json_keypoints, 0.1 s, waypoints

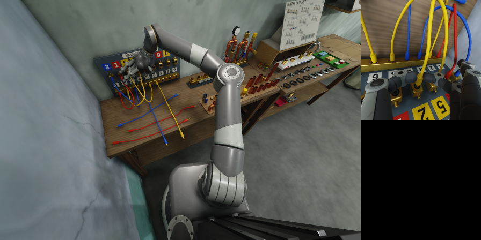R 719 330 177, 14 49 -86, -42 81 40, 9, tips 0 -19 157, 30 97 176, 0 13 159, -30 99 175. Base. Camera 11 149 691, 56 -6 -83, -11 -99 0
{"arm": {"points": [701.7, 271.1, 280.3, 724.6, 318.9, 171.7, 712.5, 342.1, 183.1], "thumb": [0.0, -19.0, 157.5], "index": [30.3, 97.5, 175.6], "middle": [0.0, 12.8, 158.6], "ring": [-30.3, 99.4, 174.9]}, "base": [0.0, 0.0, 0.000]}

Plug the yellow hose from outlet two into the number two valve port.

{"arm": {"points": [706.8, 274.4, 277.9, 729.0, 325.5, 171.2, 720.7, 341.9, 179.2], "thumb": [0.0, -7.1, 151.1], "index": [30.3, 97.2, 175.7], "middle": [0.0, -5.6, 148.2], "ring": [-30.3, 99.2, 175.0]}}
